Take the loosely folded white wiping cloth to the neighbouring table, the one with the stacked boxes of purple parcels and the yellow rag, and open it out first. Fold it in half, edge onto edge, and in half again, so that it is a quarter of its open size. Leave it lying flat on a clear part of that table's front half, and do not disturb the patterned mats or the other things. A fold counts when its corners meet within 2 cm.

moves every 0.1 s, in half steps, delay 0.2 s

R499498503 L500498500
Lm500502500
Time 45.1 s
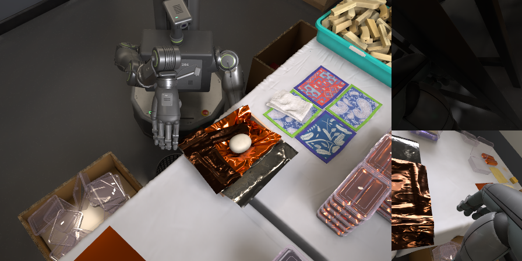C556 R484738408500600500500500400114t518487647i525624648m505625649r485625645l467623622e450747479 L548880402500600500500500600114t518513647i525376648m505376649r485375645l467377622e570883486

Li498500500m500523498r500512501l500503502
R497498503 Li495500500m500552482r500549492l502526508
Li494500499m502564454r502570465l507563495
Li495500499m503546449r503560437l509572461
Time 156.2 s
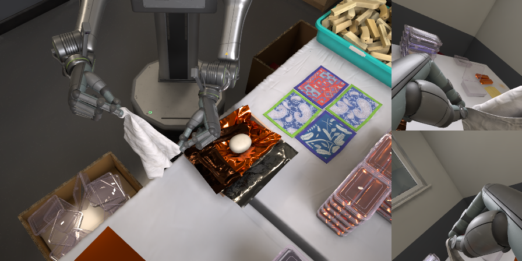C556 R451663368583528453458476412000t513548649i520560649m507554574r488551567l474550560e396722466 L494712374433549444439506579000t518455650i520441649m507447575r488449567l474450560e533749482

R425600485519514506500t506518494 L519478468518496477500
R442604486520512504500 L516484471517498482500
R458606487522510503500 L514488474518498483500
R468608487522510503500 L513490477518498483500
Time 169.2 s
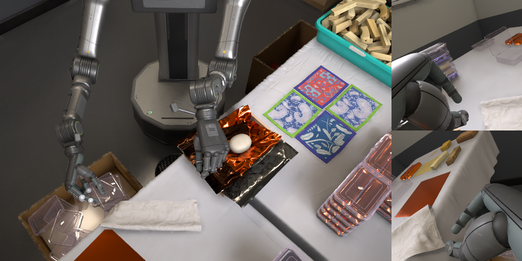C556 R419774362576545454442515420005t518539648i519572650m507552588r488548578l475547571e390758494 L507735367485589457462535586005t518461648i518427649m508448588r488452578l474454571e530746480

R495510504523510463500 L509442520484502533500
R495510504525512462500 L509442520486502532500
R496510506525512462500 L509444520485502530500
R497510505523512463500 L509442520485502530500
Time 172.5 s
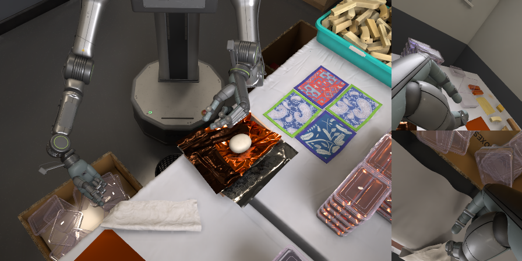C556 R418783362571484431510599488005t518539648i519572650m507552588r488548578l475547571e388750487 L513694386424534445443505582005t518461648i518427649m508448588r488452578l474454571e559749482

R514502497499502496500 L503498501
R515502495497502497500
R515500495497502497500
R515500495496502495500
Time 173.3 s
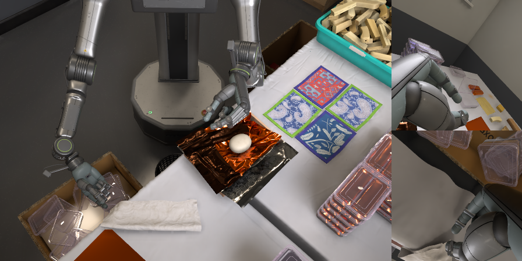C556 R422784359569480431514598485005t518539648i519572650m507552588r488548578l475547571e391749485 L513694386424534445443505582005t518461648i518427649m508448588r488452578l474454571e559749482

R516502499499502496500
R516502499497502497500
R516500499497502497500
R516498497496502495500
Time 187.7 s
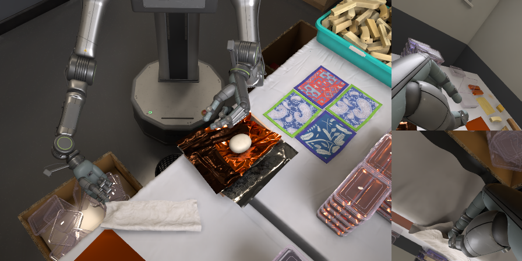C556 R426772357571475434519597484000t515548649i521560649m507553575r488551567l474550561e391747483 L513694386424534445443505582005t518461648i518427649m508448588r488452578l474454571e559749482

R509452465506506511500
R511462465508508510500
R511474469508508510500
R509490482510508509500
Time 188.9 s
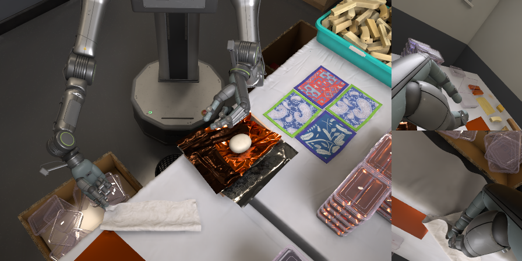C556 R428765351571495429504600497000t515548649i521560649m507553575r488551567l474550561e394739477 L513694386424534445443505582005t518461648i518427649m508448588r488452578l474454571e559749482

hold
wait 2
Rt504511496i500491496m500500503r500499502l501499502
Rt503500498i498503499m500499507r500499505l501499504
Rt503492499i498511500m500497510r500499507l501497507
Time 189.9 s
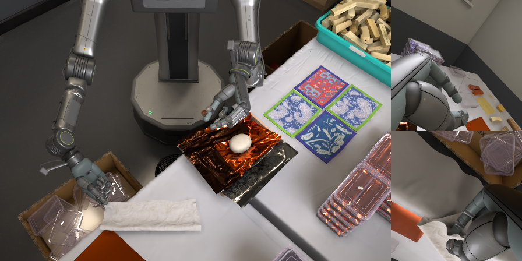C556 R428766353571497430503600499002t518541648i519570649m508550585r488549574l475546569e393740477 L513694386424534445443505582005t518461648i518427649m508448588r488452578l474454571e559749482

Rt500501500i500499500m500501502r500500502
Rm500501501r500500502
Ri500499500m500501501r500500502
Rr500499502
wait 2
R496500508497500497500
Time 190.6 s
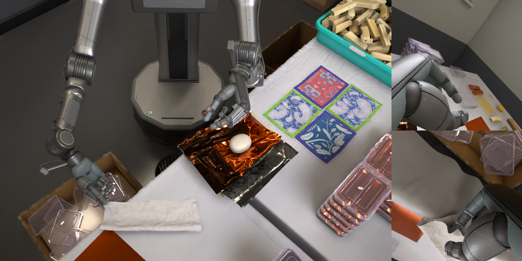C556 R428766353571497430503600499005t518539648i519572649m508551588r488548578l474546571e393740477 L513694386424534445443505582005t518461648i518427649m508448588r488452578l474454571e559749482

R491504511492498494500
R485510518489498493500
R482516521489498493500
R480524523491500492500
R481532525491502492500
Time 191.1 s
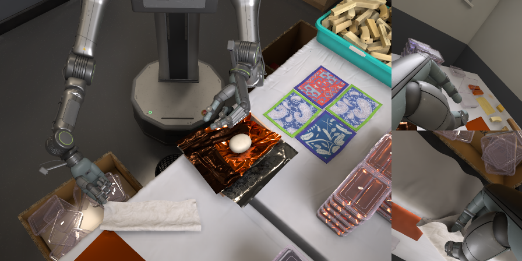C556 R427767354572493431505600496005t518539648i519572649m508551588r488548578l474546571e392741479 L513694386424534445443505582005t518461648i518427649m508448588r488452578l474454571e559749482

R485542524493504492500
R490548520493506492500
R496556514496508493500
R503558509497510492500
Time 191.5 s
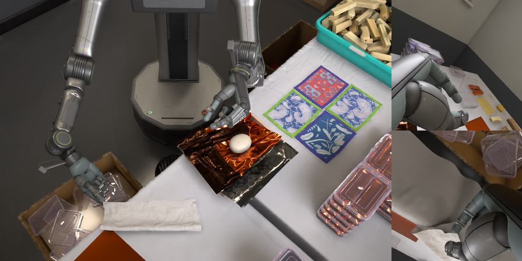C556 R423772357571487431509599491005t518539648i519572649m508551588r488548578l474546571e390746483 L513694386424534445443505582005t518461648i518427649m508448588r488452578l474454571e559749482

R504544507498510494500
hold
hold
hold
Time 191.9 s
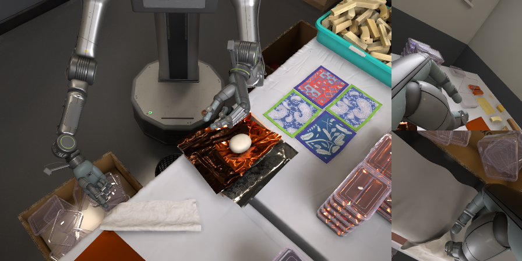C556 R423781358567483428513598488005t518539648i519572649m508551588r488548578l474546571e391750486 L513694386424534445443505582005t518461648i518427649m508448588r488452578l474454571e559749482

hold
hold
hold
R503496501
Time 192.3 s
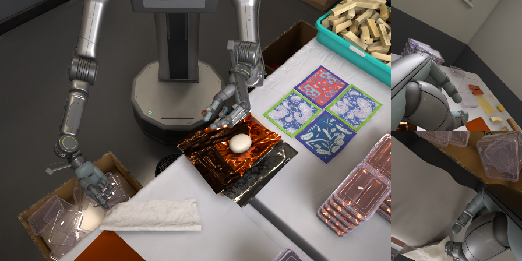C556 R423782358566482427513598488005t518539648i519572649m508551588r488548578l474546571e392751487 L513694386424534445443505582005t518461648i518427649m508448588r488452578l474454571e559749482

hold
hold
hold
hold
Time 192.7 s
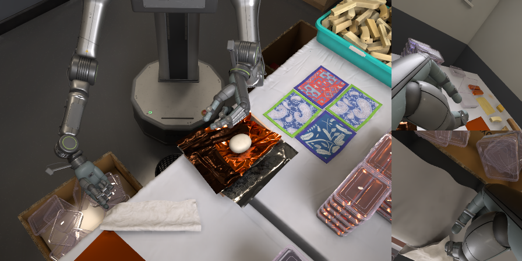C556 R423782358566482427513598488005t518539648i519572649m508551588r488548578l474546571e392751486 L513694386424534445443505582005t518461648i518427649m508448588r488452578l474454571e559749482

hold
R506502494498498501500
R512504485
R517504482499498503500
R516502484499498503500
R513498489
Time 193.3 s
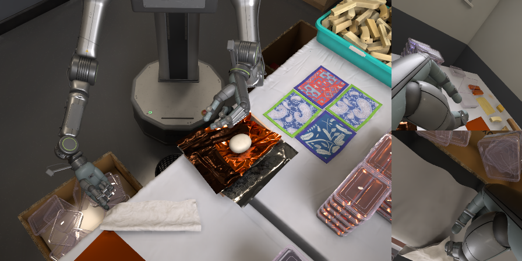C556 R424783357566482427513598487005t518539648i519572649m508551588r488548578l474546571e393749485 L513694386424534445443505582005t518461648i518427649m508448588r488452578l474454571e559749482

R508492493498498501500
R505488496497496499500
R502486499497496499500
R499486503497496499500
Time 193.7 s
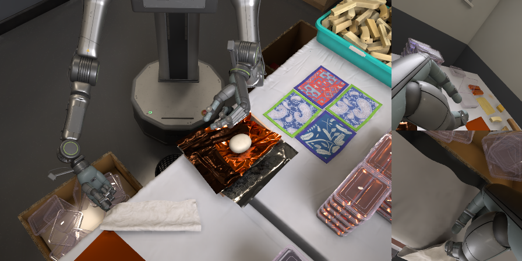C556 R426783354567482428513598487005t518539648i519572649m508551588r488548578l474546571e396744480 L513694386424534445443505582005t518461648i518427649m508448588r488452578l474454571e559749482

R497486505497496499500
R499484504497496497500
R503486501497496497500
hold
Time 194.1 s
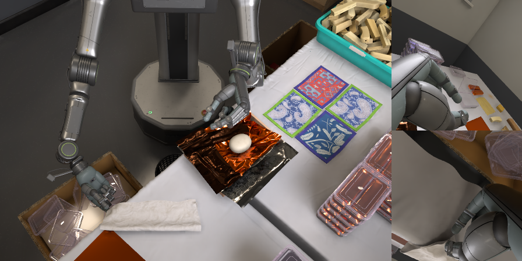C556 R426782354569480430514598486005t518539648i519572649m508551588r488548578l474546571e395743479 L513694386424534445443505582005t518461648i518427649m508448588r488452578l474454571e559749482

hold
hold
hold
R499492509
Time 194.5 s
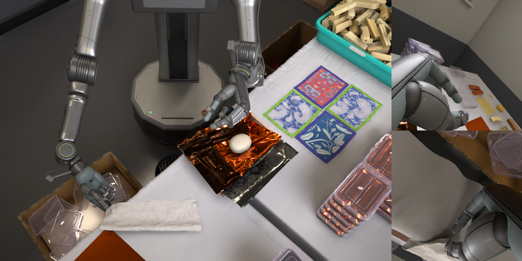C556 R426781354570478431515598485005t518539648i519572649m508551588r488548578l474546571e395741478 L513694386424534445443505582005t518461648i518427649m508448588r488452578l474454571e559749482

R494488515499498498500
R490486520
R486484522
R488478521498498501500
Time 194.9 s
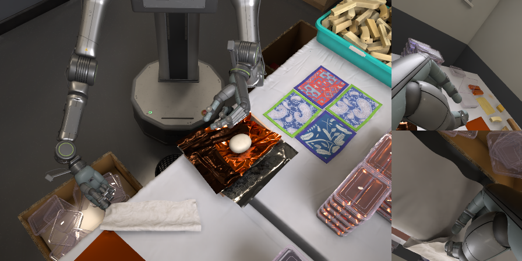C556 R426780355570478432516598485005t518539648i519572649m508551588r488548578l474546571e395742479 L513694386424534445443505582005t518461648i518427649m508448588r488452578l474454571e559749482

R489474518
R492468513497498499500
R495470510497498499500
R503472501
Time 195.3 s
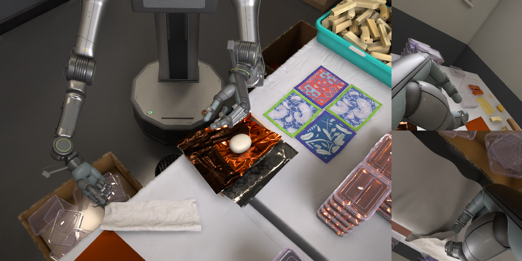C556 R423776357570478432516597484005t518539648i519572649m508551588r488548578l474546571e391747483 L513694386424534445443505582005t518461648i518427649m508448588r488452578l474454571e559749482

R509480497498500501500
R513490494501504502500
R513502494
R511514496503504501500
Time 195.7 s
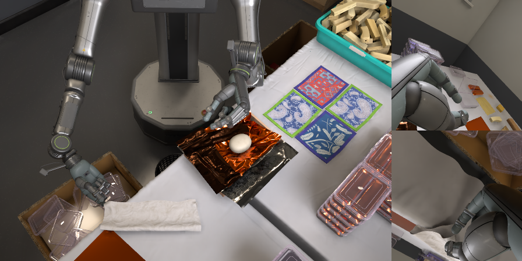C556 R424773357571477433516597484005t518539648i519572649m508551588r488548578l474546571e390746483 L513694386424534445443505582005t518461648i518427649m508448588r488452578l474454571e559749482

R508520497503504501500
R506524498505506503500
R506522498
R509518497503504503500
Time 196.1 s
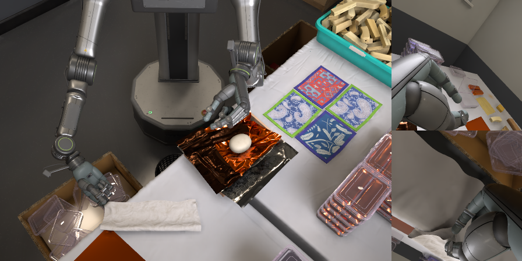C556 R425776356569479431515598485005t518539648i519572649m508551588r488548578l474546571e393746482 L513694386424534445443505582005t518461648i518427649m508448588r488452578l474454571e559749482

R509510497
R508504497501502502500
R504500501501502502500
hold
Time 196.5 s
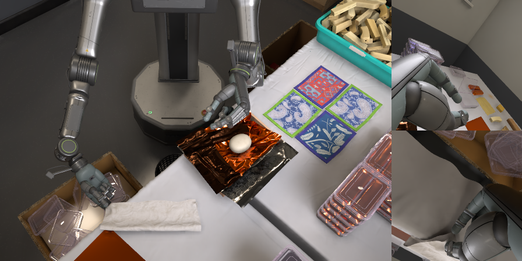C556 R426779355568481429513598486005t518539648i519572649m508551588r488548578l474546571e394745481 L513694386424534445443505582005t518461648i518427649m508448588r488452578l474454571e559749482

hold
hold
R501498502501502502500t500499500i500502500
R499498503t499495500i499506500
R499502504501504504500t499492500i499509500
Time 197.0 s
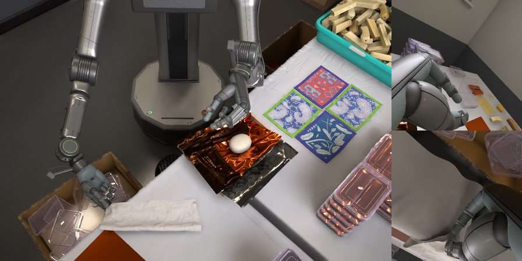C556 R426780354568481429513598486005t518539648i519572649m508551588r488548578l474546571e395746481 L513694386424534445443505582005t518461648i518427649m508448588r488452578l474454571e559749482

R498504507504504505500t500490500i500511500
R499504509506504504500t500489500i500511500
R499502509508504506500t501489500i500511500
R502498506511504507500t500489500i499511500
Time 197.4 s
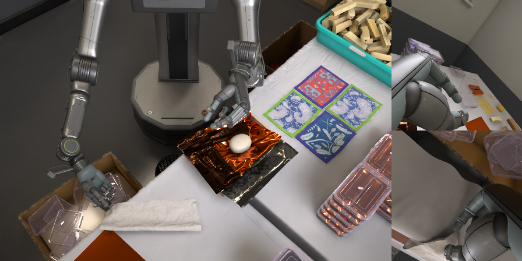C556 R426780354567483428511599487017t517531648i518580649m508552588r488548578l474546571e395747482 L513694386424534445443505582005t518461648i518427649m508448588r488452578l474454571e559749482

R503492503511504509500
R504486501514504510500
R504484499515504512500i500501500
R504484499517504513500
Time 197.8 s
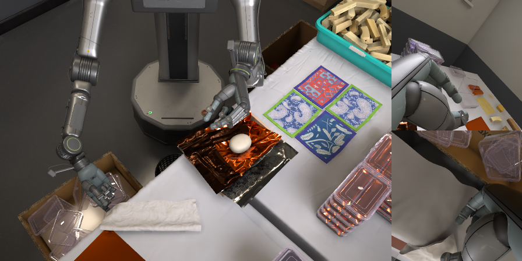C556 R426781355566489425507599492036t518519648i518594649m508552588r488548578l474546571e395748483 L513694386424534445443505582005t518461648i518427649m508448588r488452578l474454571e559749482

R504484499517504513500
R504484499520506514500
R504484499520508514500
R506484498520510514500
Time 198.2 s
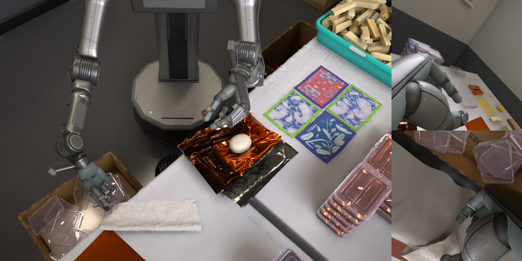C556 R426780354564501423500600501038t518517648i518595649m508552588r488548578l474546571e396746481 L513694386424534445443505582005t518461648i518427649m508448588r488452578l474454571e559749482

R506486498520510516500
R506484498518510517500
R506482498518510515500
R504488501512508511500
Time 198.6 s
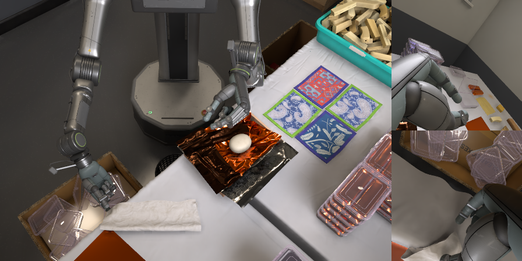C556 R427779354560514421492599512038t518517648i518595649m508552588r488548578l474546571e398743479 L513694386424534445443505582005t518461648i518427649m508448588r488452578l474454571e559749482

hold
R501496502503502503500
hold
hold
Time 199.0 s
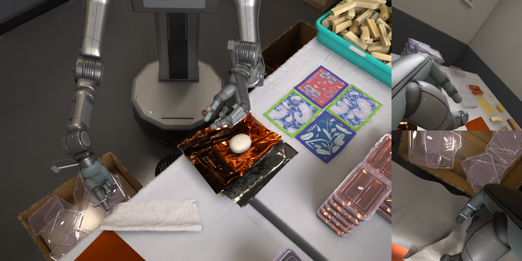C556 R427777353555525420486597520038t518517648i518595649m508552588r488548578l474546571e401740476 L513694386424534445443505582005t518461648i518427649m508448588r488452578l474454571e559749482

hold
R506494498
R511490494
R511482494
R507478496
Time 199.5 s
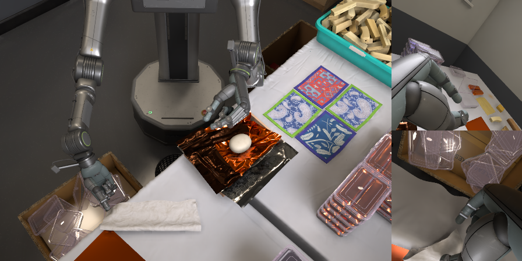C556 R427777353555525420485597521038t518517648i518595649m508552588r488548578l474546571e402740476 L513694386424534445443505582005t518461648i518427649m508448588r488452578l474454571e559749482

R504476499
R501476502502498499500
R501482502
hold
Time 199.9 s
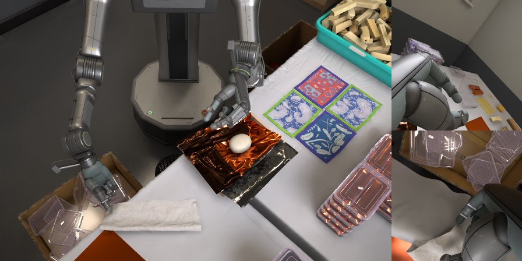C556 R429775352555525420485597521038t518517648i518595649m508552588r488548578l474546571e402738474 L513694386424534445443505582005t518461648i518427649m508448588r488452578l474454571e559749482

R501494502500500500500
hold
hold
hold
hold
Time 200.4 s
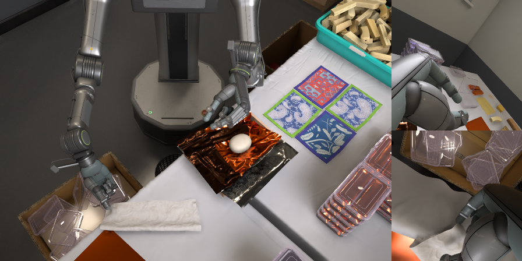C556 R429773352555526421485597522038t518517648i518595649m508552588r488548578l474546571e402737474 L513694386424534445443505582005t518461648i518427649m508448588r488452578l474454571e559749482

R499498503492500494500
R495498504484500489500
R492500509476500485500
R493500511473500484500
R494502513473500484500
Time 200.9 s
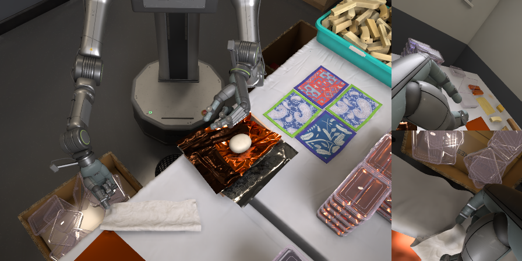C556 R428773352556520420489598517039t518517648i517595649m508552588r488548578l474546571e401739475 L513694386424534445443505582005t518461648i518427649m508448588r488452578l474454571e559749482

R494502513473500484500
R494504513473498482500
R494504515473498482500i501498500
R494506515475498481500
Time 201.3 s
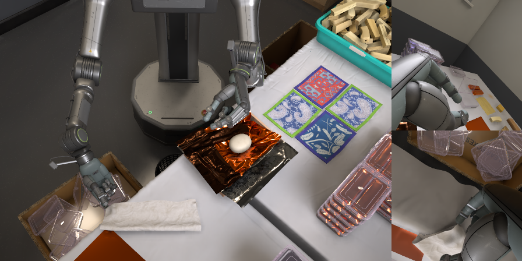C556 R427773353557504418498600503039t518517648i518596649m508552588r488548578l474546571e398747481 L513694386424534445443505582005t518461648i518427649m508448588r488452578l474454571e559749482

R494506515475500481500
R494506513475500483500
R493506511473502484500i499501500
R495506510473502484500
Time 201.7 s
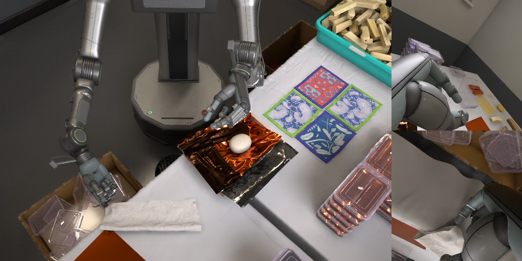C556 R426773355557486419508599489038t518517648i518594649m508552588r488548578l474546571e395752487 L513694386424534445443505582005t518461648i518427649m508448588r488452578l474454571e559749482

R497504509473502484500
R497504509475502483500
R495504510475502483500
R497504509478504484500
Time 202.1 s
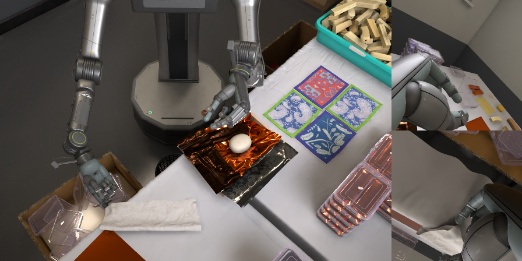C556 R426774356555469422517595474038t518517648i518595649m508552588r488548578l474546571e395756491 L513694386424534445443505582005t518461648i518427649m508448588r488452578l474454571e559749482

R497504509478504484500
R499504509478504486500
R499502509478504486500
R499500509478504486500
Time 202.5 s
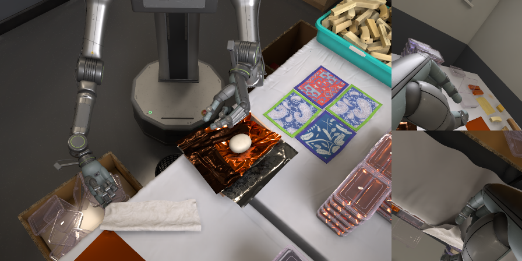C556 R425774357549453427526588461038t518517648i517595649m508552588r488548578l474546571e396758492 L513694386424534445443505582005t518461648i518427649m508448588r488452578l474454571e559749482

R499500509480506486500
R499500509480508486500
R501500508481510487500
R500498506
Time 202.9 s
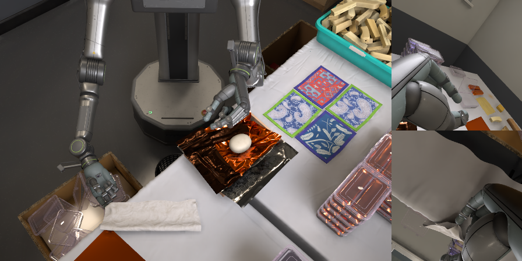C556 R424774358544443431531582452038t518517648i517595649m508552588r488548578l474546571e398757491 L513694386424534445443505582005t518461648i518427649m508448588r488452578l474454571e559749482

hold
R499496504497502499500
hold
hold
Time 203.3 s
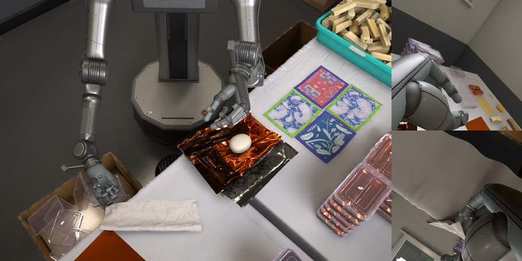C556 R424774359539436434533577445038t518517648i517595649m508552588r488548578l474546571e401757490 L513694386424534445443505582005t518461648i518427649m508448588r488452578l474454571e559749482

hold
R502484499503496501500
R501472497506492504500
R499462498509490508500
R498462501511490509500
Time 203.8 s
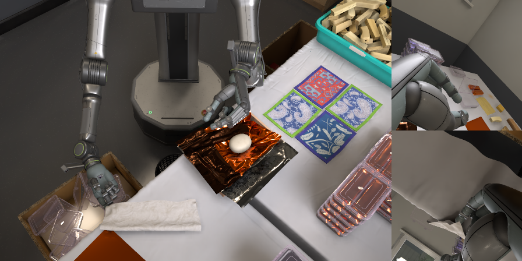C556 R424774359539436434533577446038t518517648i517595649m508552588r488548578l474546571e401757490 L513694386424534445443505582005t518461648i518427649m508448588r488452578l474454571e559749482

R498462501513490508500
R500462500514490510500
R502462499515490512500
R501466497515492514500
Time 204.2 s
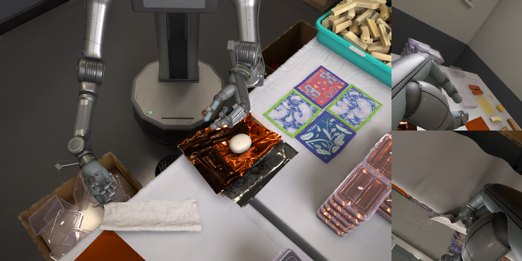C556 R424768358546443432533582453038t518517648i517595649m508552588r488548578l474546571e397757492 L513694386424534445443505582005t518461648i518427649m508448588r488452578l474454571e559749482

R501468496518492515500
R504472492520494516500
R508474491520494516500
R508476491523496518500
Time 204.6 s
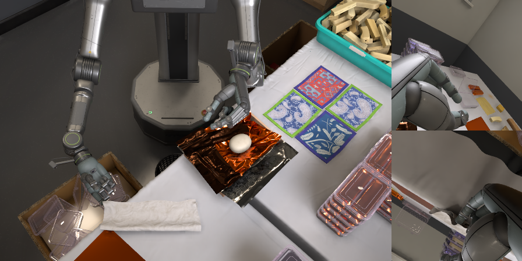C556 R425764357553453430528588462038t518517648i517595649m508552588r488548578l474546571e394756491 L513694386424534445443505582005t518461648i518427649m508448588r488452578l474454571e559749482

R508476491523498518500
R508478493523500518500
R507484496517502513500
hold
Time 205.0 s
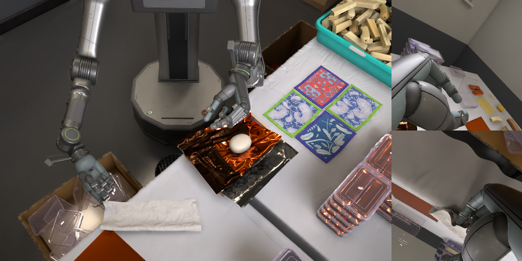C556 R426761355559467426520594474038t518517648i517595649m508552588r488548578l474546571e392753489 L513694386424534445443505582005t518461648i518427649m508448588r488452578l474454571e559749482

hold
hold
R501496502
hold
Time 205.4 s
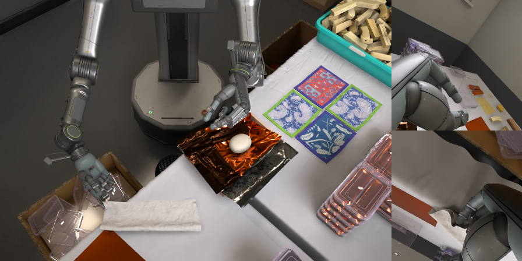C556 R427760354559474424515597480038t518517648i517595649m508552588r488548578l474546571e392752487 L513694386424534445443505582005t518461648i518427649m508448588r488452578l474454571e559749482

hold
R504498505500498500500
R506498506499496498500
R504498507
R499498504500500500500
R496496499
R492496494501504502500
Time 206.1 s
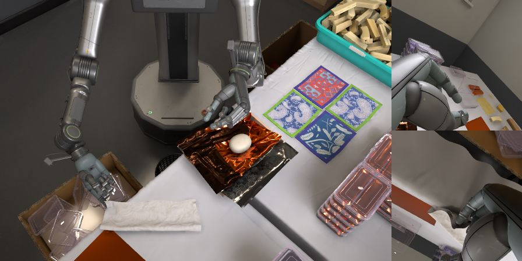C556 R427761355560474425516597480038t518517648i517595649m508552588r488548578l474546571e392752487 L513694386424534445443505582005t518461648i518427649m508448588r488452578l474454571e559749482

hold
R495496497
R501496504
R507496508500498500500
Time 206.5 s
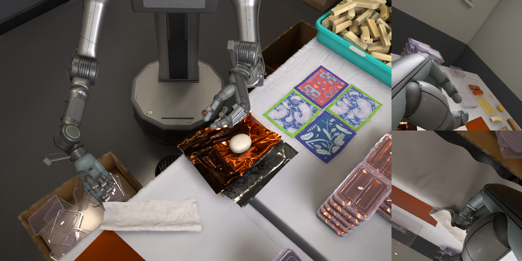C556 R426760354560475424516597480038t518517648i517595649m508552588r488548578l474546571e392751487 L513694386424534445443505582005t518461648i518427649m508448588r488452578l474454571e559749482

R510498511
R510498511
R504498505
R497498499
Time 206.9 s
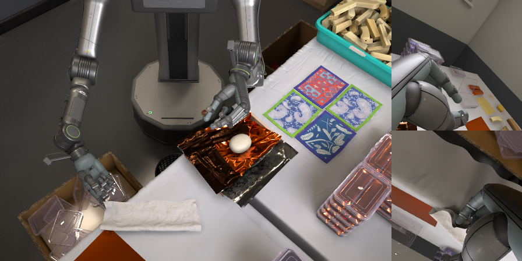C556 R427760355560475424515597480038t518517648i517595649m508552588r488548578l474546571e392751487 L513694386424534445443505582005t518461648i518427649m508448588r488452578l474454571e559749482

R495496497498502501500
hold
hold
R501496502500500500500
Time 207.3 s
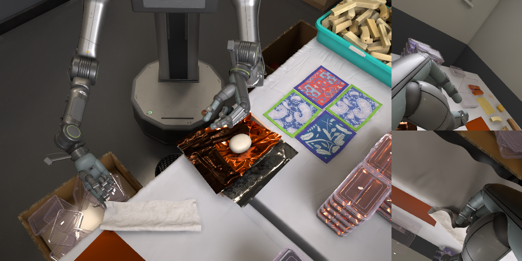C556 R427761354560474424515597480038t518517648i517595649m508552588r488548578l474546571e392752487 L513694386424534445443505582005t518461648i518427649m508448588r488452578l474454571e559749482

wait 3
R501498504
R499498504
R497502505
R496506506502500499500
R494510508503500501500
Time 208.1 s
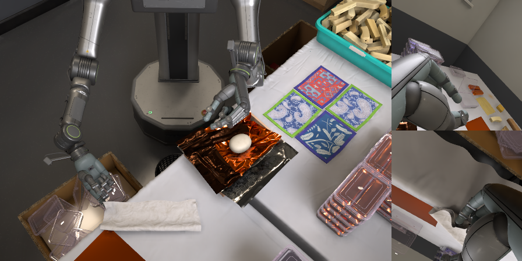C556 R426760354560474424515597480038t518517648i517595649m508552588r488548578l474546571e392752487 L513694386424534445443505582005t518461648i518427649m508448588r488452578l474454571e559749482

R494514508
R498516507503500503500
R499518504
R503518503505500503500
